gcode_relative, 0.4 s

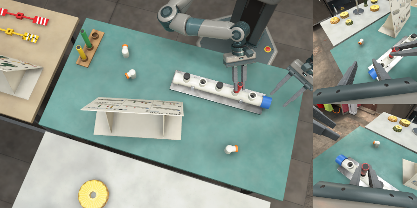R 611 149 148, 49 41 -77, 64 -77 0, 23. L 604 316 211, 58 -20 -79, -33 -94 0, 59. Base. Camera 1235 141 1476, -26 -20 -94, -51 86 -4

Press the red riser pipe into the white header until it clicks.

T1 G91 G1 X-2.8 Y-1.6 Z-0.2 A0.0 B0.0 C0.0 S0.0
